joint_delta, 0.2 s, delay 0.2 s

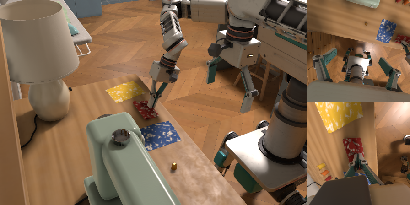R joints 87 57 -89 124 -148 93 -50, 556 -277 787, 34 1 -94, -94 -3 -34, 1. L joints 126 21 -93 100 -102 113 -138, 495 68 1030, 0 0 -100, 0 -100 0, 144. Torso joints 202. Camera 979 562 1483, -37 -72 -59, -90 44 3

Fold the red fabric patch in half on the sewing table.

R500500500500500500500528
